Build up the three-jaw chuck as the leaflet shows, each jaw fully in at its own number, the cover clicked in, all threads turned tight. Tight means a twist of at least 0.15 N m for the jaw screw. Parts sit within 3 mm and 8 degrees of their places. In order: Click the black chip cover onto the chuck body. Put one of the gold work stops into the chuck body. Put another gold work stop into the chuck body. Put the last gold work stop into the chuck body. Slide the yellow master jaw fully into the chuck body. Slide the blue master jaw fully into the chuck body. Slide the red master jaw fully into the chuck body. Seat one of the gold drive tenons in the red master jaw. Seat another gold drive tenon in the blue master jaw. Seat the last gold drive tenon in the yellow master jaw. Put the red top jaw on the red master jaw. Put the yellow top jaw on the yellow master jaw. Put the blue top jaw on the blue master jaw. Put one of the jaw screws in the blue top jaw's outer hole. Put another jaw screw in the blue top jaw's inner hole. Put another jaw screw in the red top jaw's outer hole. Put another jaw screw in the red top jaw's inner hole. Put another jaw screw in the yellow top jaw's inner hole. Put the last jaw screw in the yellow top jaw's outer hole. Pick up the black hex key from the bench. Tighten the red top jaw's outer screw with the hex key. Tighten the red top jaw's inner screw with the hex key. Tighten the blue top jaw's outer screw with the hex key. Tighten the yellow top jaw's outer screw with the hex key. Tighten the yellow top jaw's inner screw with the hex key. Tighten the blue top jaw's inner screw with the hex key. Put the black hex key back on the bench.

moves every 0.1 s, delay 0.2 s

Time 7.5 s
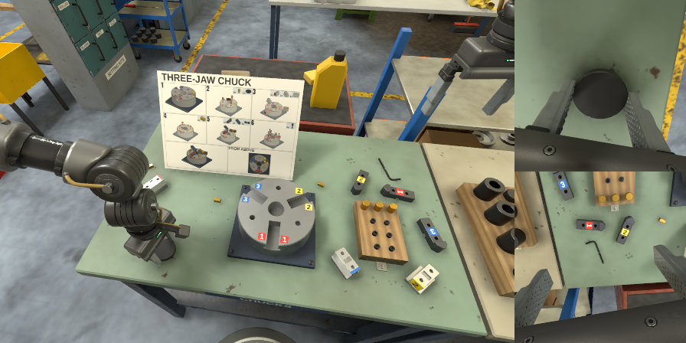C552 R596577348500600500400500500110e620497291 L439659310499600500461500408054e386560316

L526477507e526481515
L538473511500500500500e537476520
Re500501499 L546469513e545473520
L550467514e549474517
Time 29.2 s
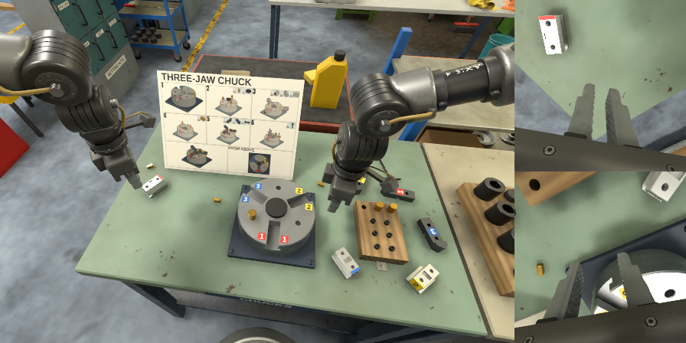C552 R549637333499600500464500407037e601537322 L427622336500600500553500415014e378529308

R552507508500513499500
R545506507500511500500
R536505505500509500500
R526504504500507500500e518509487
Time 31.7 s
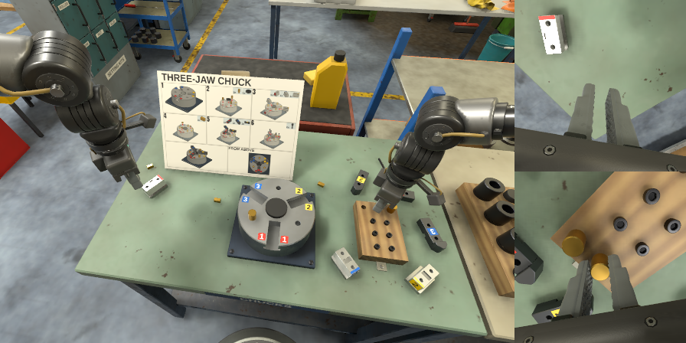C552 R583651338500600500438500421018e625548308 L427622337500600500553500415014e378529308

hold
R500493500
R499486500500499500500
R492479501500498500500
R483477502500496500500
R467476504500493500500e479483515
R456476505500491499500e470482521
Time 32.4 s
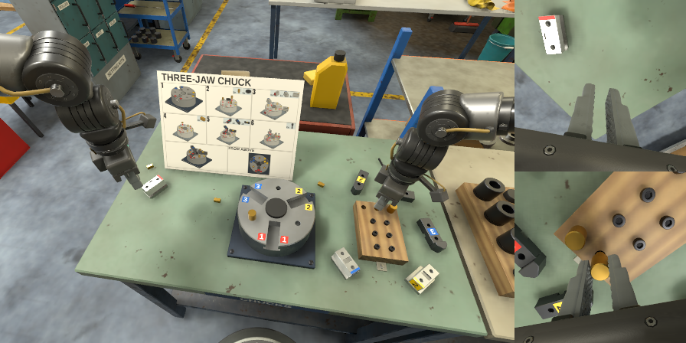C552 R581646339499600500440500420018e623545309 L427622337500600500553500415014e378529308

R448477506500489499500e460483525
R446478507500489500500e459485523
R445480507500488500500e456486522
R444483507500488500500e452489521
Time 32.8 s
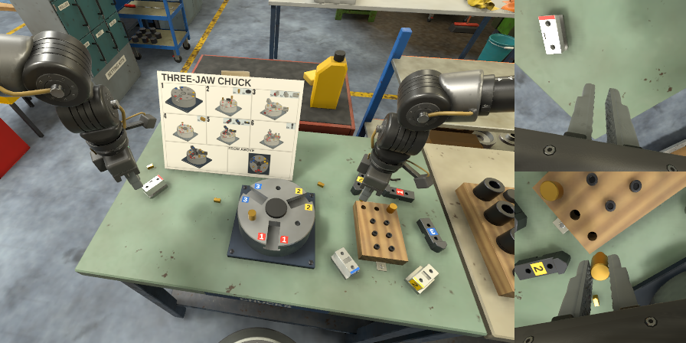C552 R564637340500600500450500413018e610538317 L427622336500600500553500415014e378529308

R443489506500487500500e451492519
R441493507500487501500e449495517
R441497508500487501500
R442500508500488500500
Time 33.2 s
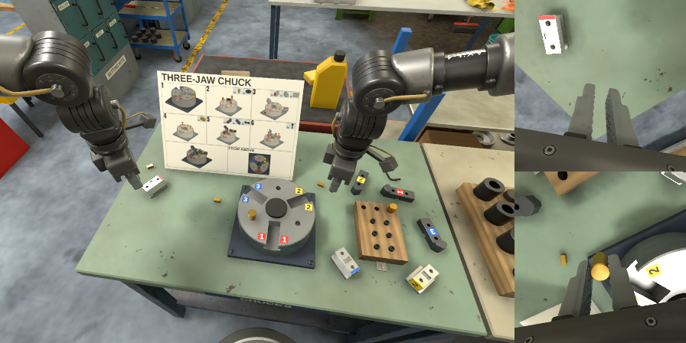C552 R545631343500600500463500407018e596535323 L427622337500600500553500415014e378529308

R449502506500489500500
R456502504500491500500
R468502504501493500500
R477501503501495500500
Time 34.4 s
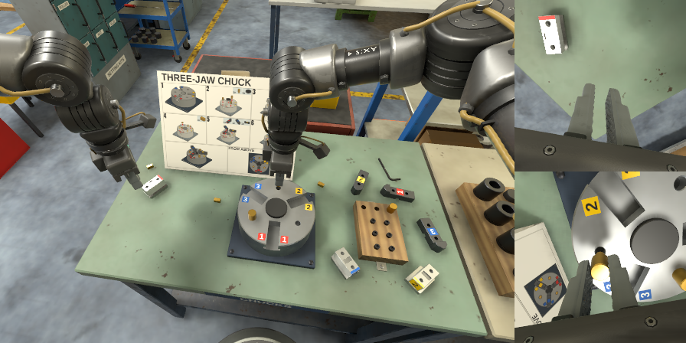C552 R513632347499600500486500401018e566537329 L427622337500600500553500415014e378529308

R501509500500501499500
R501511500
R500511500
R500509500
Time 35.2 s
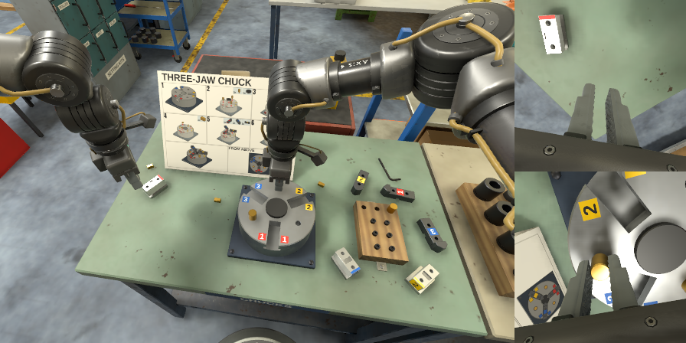C552 R513638347501600500485500401018e565541330 L427622337500600500553500415014e378529308

R500500500500500500511
hold
hold
hold
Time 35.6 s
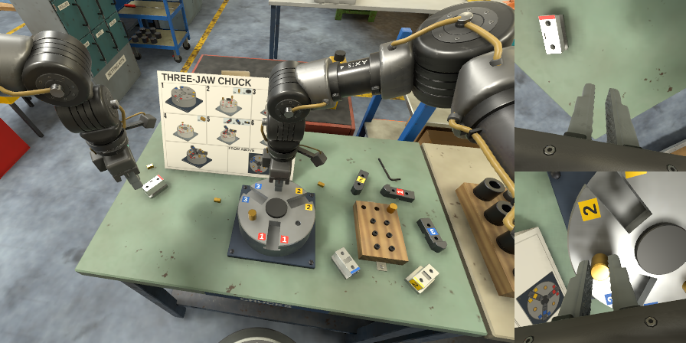C552 R513638347500600500485500401022e564541330 L427622337500600500553500415014e378529308

hold
R501494499
R501488499500500500508
R504480500
R510478499500502500500
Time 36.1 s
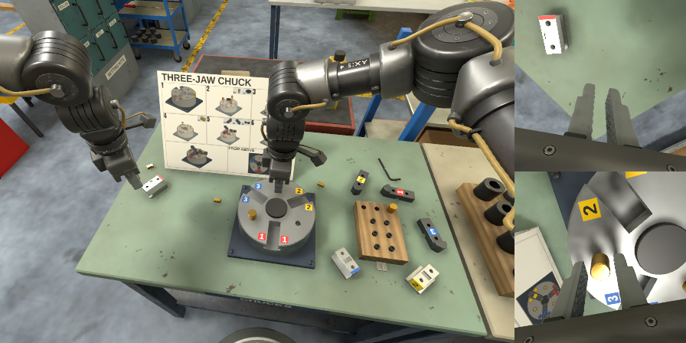C552 R513638347500600500485500401029e565540330 L427622337500600500553500415014e378529308

R526486497500505500500
R543499494500508500500
R554508493500510500500e550503494
R558510493500511501500e553502490
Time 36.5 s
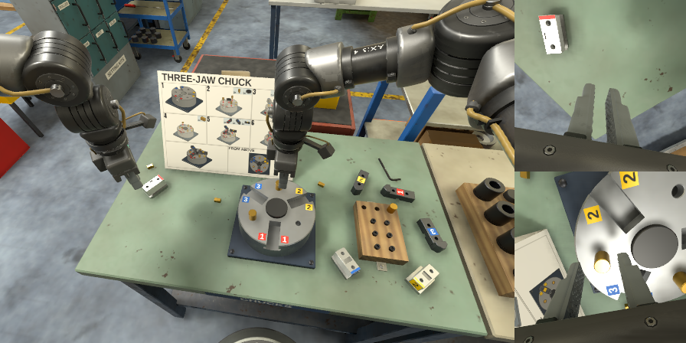C552 R520631346501600500481500402037e575536329 L427622337501600500553500415014e379529308

R557509493500511500500
R557508492499511500500
R556508492499511500500
R557509492500511500500
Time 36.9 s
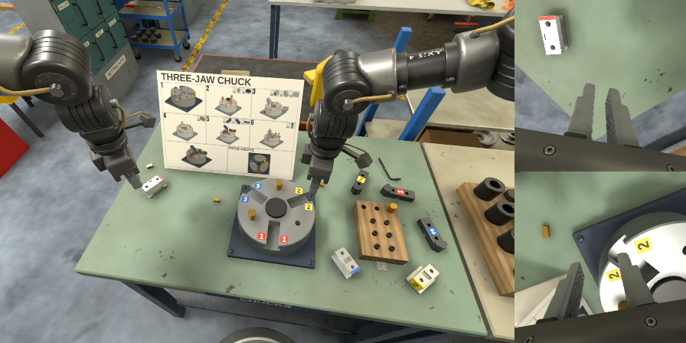C552 R541634344500600500467500405037e594536324 L427621336500600500553500415014e378529308

R558509492500511500500
R558509493500511500500e546505475
R556509493500510500500e542504474
R555508493500510500500e538503473
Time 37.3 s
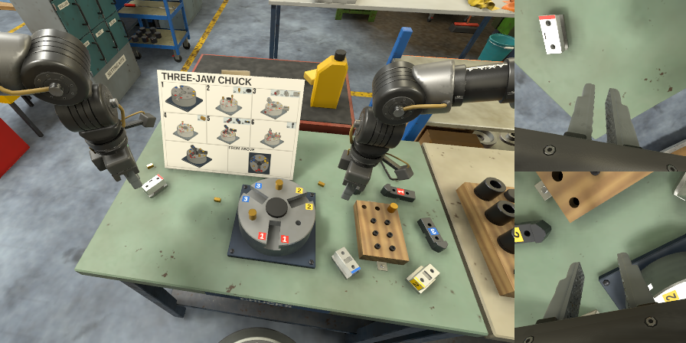C552 R563637341500600500454500411037e614540315 L427621337500600500553500415014e378529308

R550508493500510499500
R542506494500508500500
R531505496500506500500
R522503497500504500500
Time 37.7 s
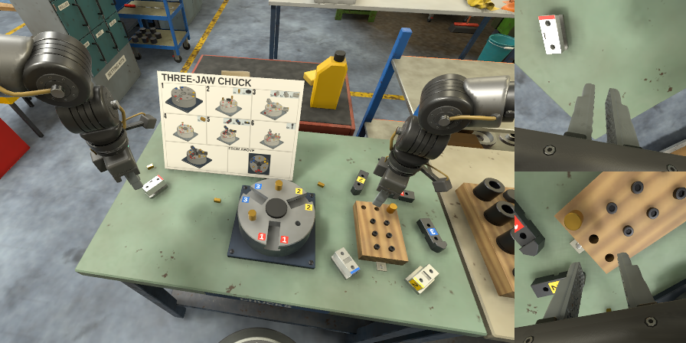C552 R582641338500600500444500417037e625541308 L427622336500600500553500415014e378529308

R512502499
hold
R500500500
hold
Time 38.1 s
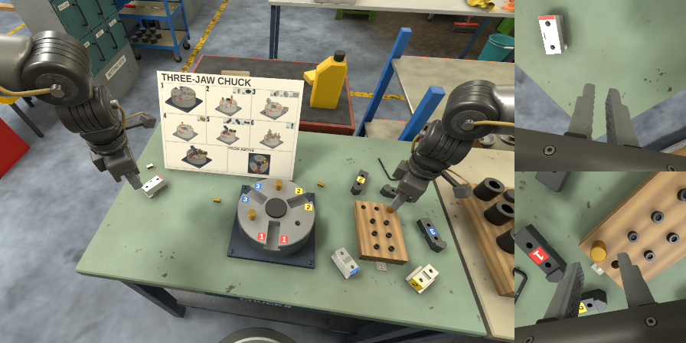C552 R591642337500600500439500421037e631543302 L427622337500600500553500415014e378529308

hold
R501505500500501500500
R501511499
R501516499
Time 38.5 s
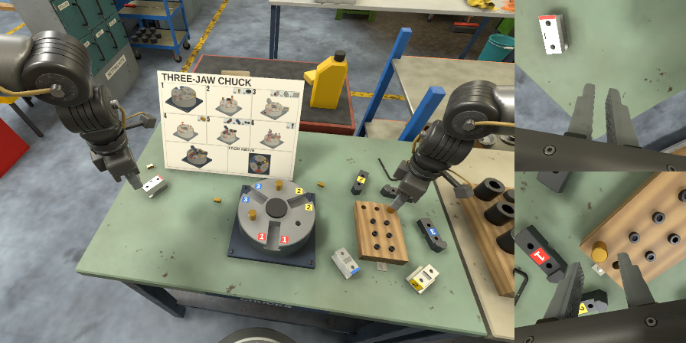C552 R591642337500600500439500421037e631543302 L427622337500600500553500415014e378529308

R500516499
R500516500
R500514500
R500509500
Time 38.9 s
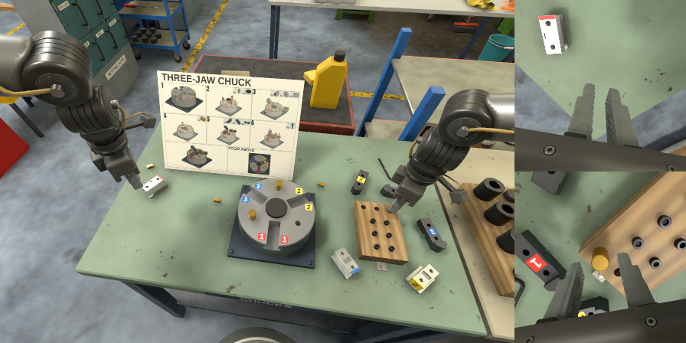C552 R592648337500600500438500422037e630547303 L427622336500600500553500415014e378529308

hold
hold
R500500500500500500462
hold
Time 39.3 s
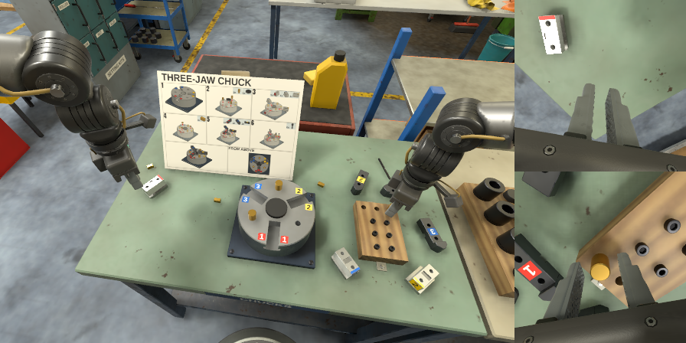C552 R592651337500600500438500422037e630548303 L427622337500600500553500415014e378529308

hold
hold
hold
hold
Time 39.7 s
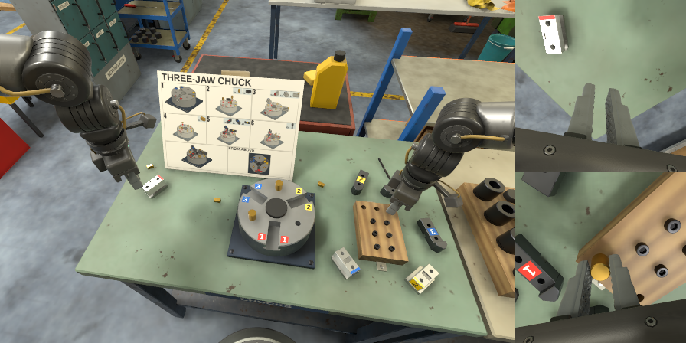C552 R592651337500600500438500422019e630548303 L427622337500600500553500415014e378529308

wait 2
R500493500
R498486499e499488500
R492480498500496500500
R482479495500492499500
R467479492500485500500
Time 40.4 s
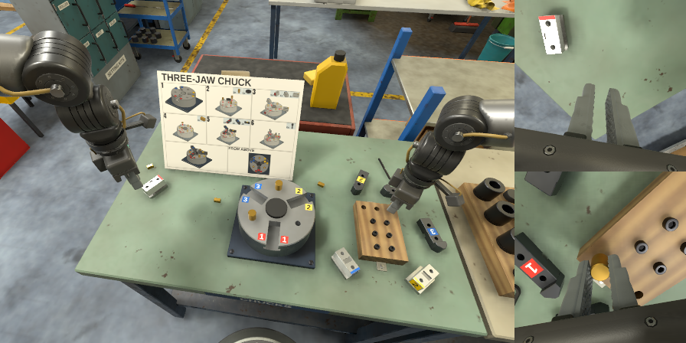C552 R591648337500600500438500422018e630545303 L427622336500600500553500415014e378529308

R455482490500481500500
R448484488500477500500
R446484487500476500500
R445483486500476500500e462485525
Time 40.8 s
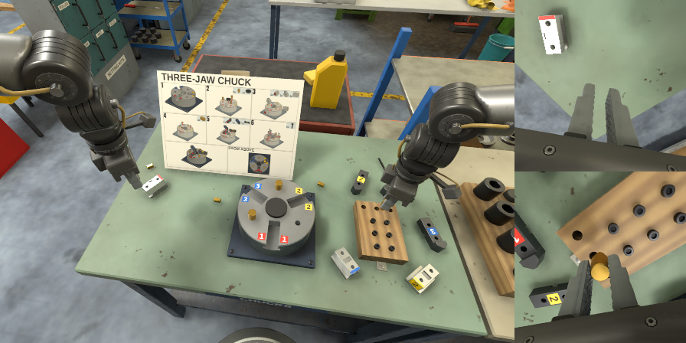C552 R578641334500600500455500411018e623541309 L427622337500600500553500415014e378529308

R446483486499476500500e457485525
R445485487499476500500e454486524
R444487487500475501500e453489521
R444490486500475501500
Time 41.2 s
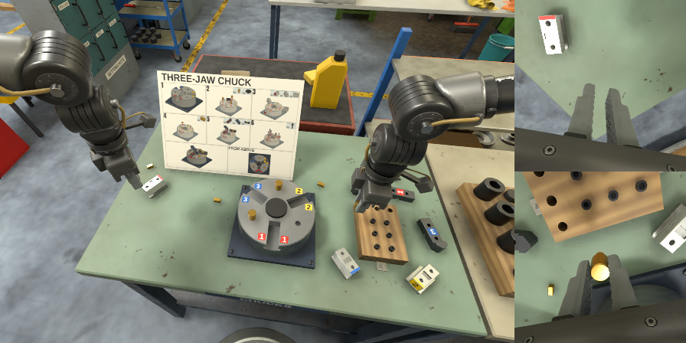C552 R557635329501600500486500401018e607536319 L427622336500600500553500415014e378529308

R445493486500475500500
R451498488500478500500
R458501490500482500500
R468502492500486501500
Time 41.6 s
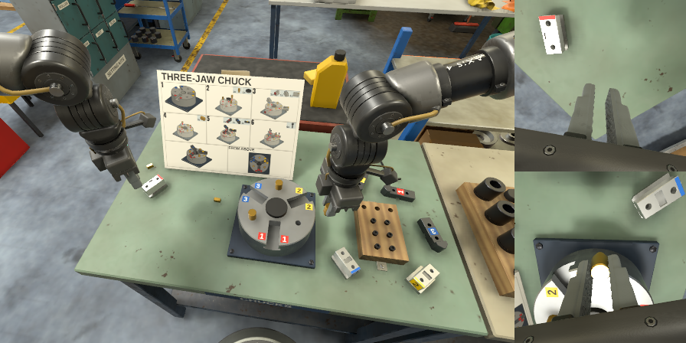C552 R538631324500600500516500401018e592533324 L427622337500600500553500415014e378529308

R478502494500490501500
R489501497500495500500
R496500499500498500500
hold
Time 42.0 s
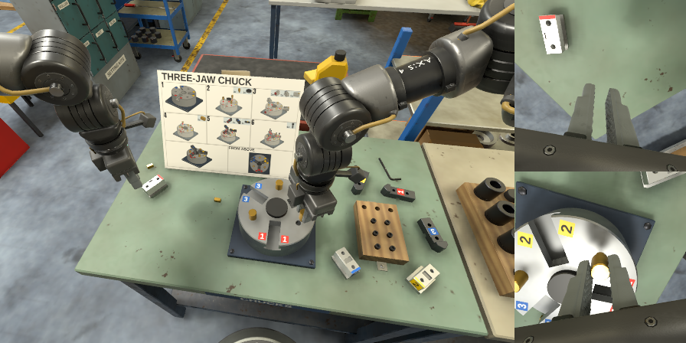C552 R524631320500600500536500407018e577534328 L427622337500600500553500415014e378529308

hold
R500502500
R500505500
R500508500
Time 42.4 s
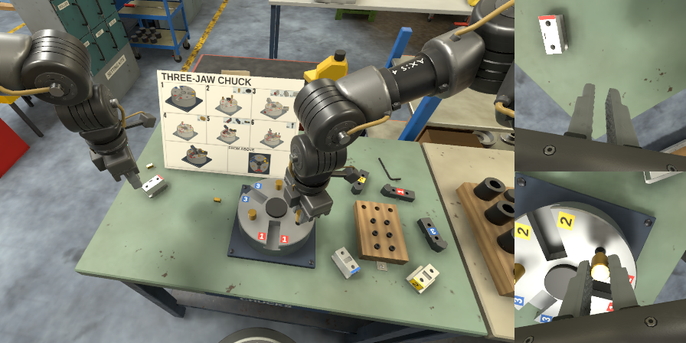C552 R524631320500600500537500407018e577534328 L427622337500600500553500415014e378529308

R501510500
R501511500e497506501
R500510500
R500508500
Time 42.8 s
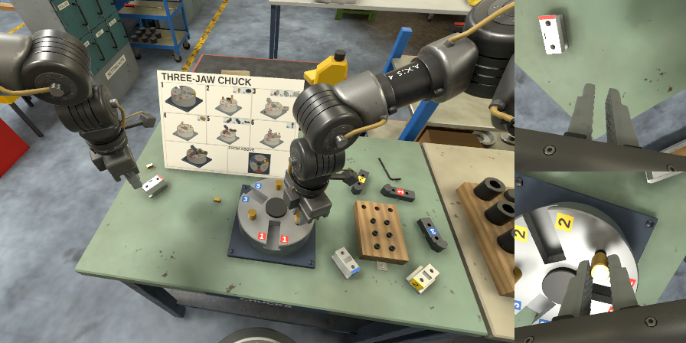C552 R524635320500600500537500407018e577537328 L427622337500600500553500415014e378529308

R500506500
hold
R500501500
hold
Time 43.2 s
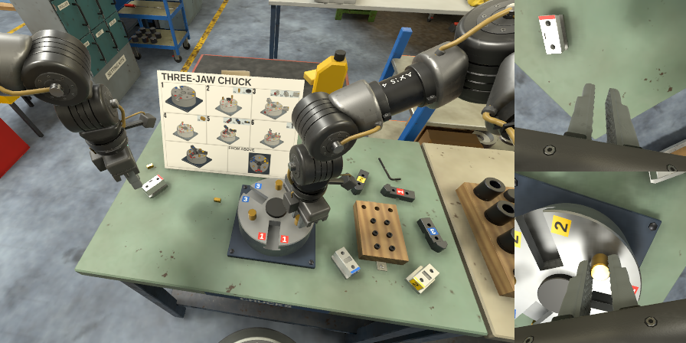C552 R524638321500600500537500407018e576538329 L427622337500600500553500415014e378529308

hold
R500501500500500500511
hold
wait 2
R500496499
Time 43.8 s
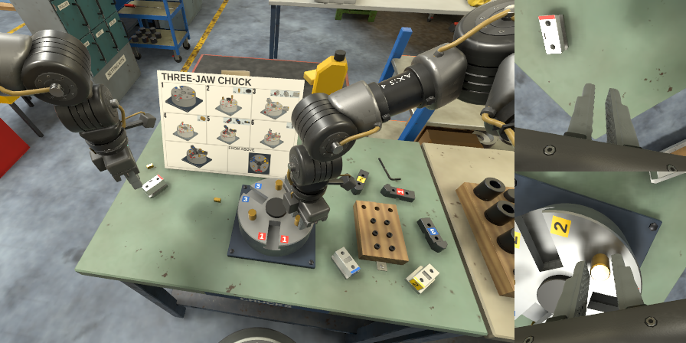C552 R524638321500600500537500407030e576539329 L427622337500600500553500415014e378529308

R500491499
R502484499500500500520
R506479498
R518482494500499500500
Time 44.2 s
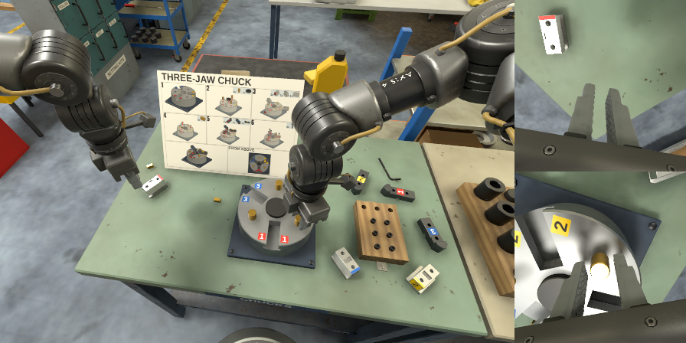C552 R524636320500600500537500407036e577537328 L427622337500600500553500415014e378529308

R533494487500497500500
R547506482500497500500
R553512480500496500500e547508488
R554513480500496500500e550509485
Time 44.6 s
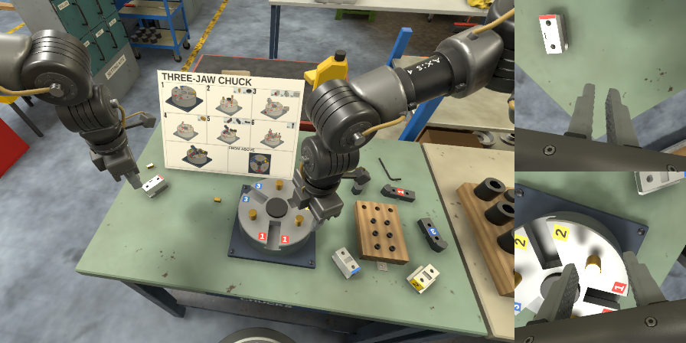C552 R533631317500600500539500408049e588534326 L427622337501600500553500415014e379529308

R554513480499496500500e551509481
R554512479499496500500e554511476
R554512479500496500500e557513470
R554512479500496500500
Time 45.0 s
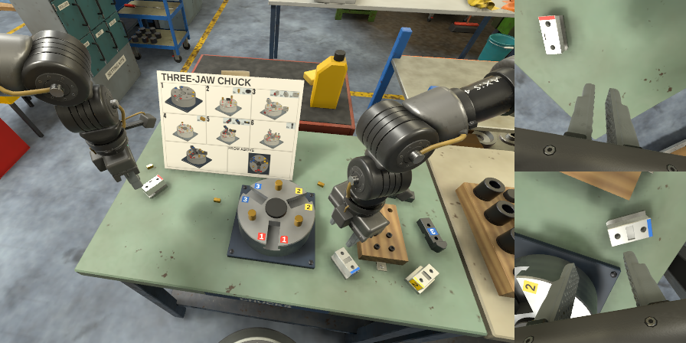C552 R550636311500600500543500410049e602537321 L427622336500600500553500415014e378529308

R554512480500496500500
R553511480500496499500
R554512479500496499500
R549511480500496500500
